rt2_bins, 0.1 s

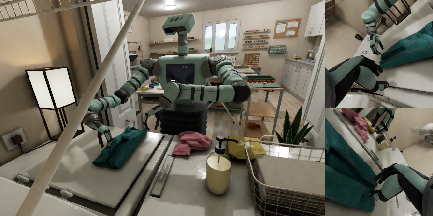R 612 -194 77, 22 15 -96, 12 98 18, 30, tips 13 18 104, 18 60 105, 3 61 105. L 480 -21 126, 21 -3 -98, -69 70 -17, 26, tips 13 -20 105, 18 -59 105, 3 -59 105. Base. Camera 1065 296 470, -86 -38 -35, -38 92 -6

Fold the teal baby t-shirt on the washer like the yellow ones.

0 124 129 131 129 128 117 159 128 128 128 128 128 128 128 128 128 128 128 128 128 128 128 172 128 128 128 128 128 128 128 128 128 128 128 128
